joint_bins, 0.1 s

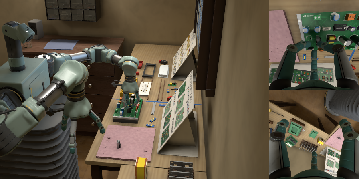R joints 119 60 -85 111 -123 147 88, 385 -319 318, 0 0 -100, 0 100 0, 142, tips 0 -82 147, 71 41 147, -71 41 147. L joints 79 59 -78 107 -132 116 125, 458 333 77, -3 -1 -100, -46 89 0, 22, tips 0 19 147, 16 -9 147, -16 -9 146. Torso joints 290. Base. Camera 708 -1236 984, -12 88 -46, 99 14 0

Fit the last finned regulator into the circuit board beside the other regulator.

128 128 128 128 128 128 128 255 128 128 128 128 128 128 128 128 128 131 117 124 133 128 128 115 40 128 128 128 128 128 128 128 128 128 128 128 128 128
